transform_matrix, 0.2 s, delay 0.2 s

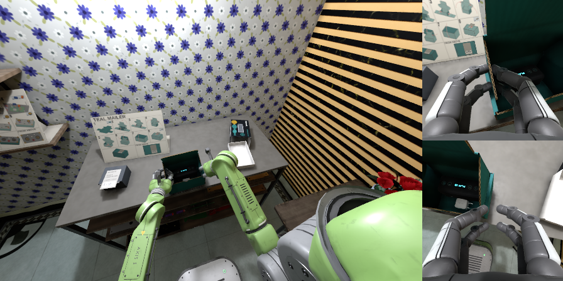R 515 -125 952, 54 10 -84, 23 -97 3, 14, tips 19 -15 146, 18 15 147, -18 15 146, -18 -15 147. L 557 93 939, 90 -15 -42, -22 -97 -11, 0, tips 19 2 145, 18 -13 147, -18 -7 146, -18 8 146. Base. Camera 109 -22 1566, 69 -20 -70, -28 -96 0
right matrix: 0.809 0.232 0.540 0.515 0.212 -0.972 0.101 -0.125 0.549 0.032 -0.835 0.952; gripper: 0.014; thumb: 0.019 -0.015 0.146; index: 0.018 0.015 0.147; middle: -0.018 0.015 0.146; ring: -0.018 -0.015 0.147
left matrix: 0.390 -0.217 0.895 0.557 -0.192 -0.970 -0.151 0.093 0.901 -0.112 -0.420 0.939; gripper: 0.000; thumb: 0.019 0.002 0.145; index: 0.018 -0.013 0.147; middle: -0.018 -0.007 0.146; ring: -0.018 0.008 0.146
base: 0.000 0.000 0.000

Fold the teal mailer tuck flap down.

right matrix: 0.864 0.352 0.359 0.536 0.309 -0.935 0.174 -0.141 0.397 -0.040 -0.917 0.974; gripper: 0.037; thumb: 0.019 -0.029 0.146; index: 0.018 0.029 0.147; middle: -0.018 0.029 0.146; ring: -0.018 -0.030 0.147
left matrix: 0.397 -0.227 0.890 0.557 -0.212 -0.965 -0.152 0.092 0.893 -0.129 -0.431 0.933; thumb: 0.018 -0.002 0.143; index: 0.018 0.016 0.132; middle: -0.018 0.001 0.142; ring: -0.018 -0.015 0.133
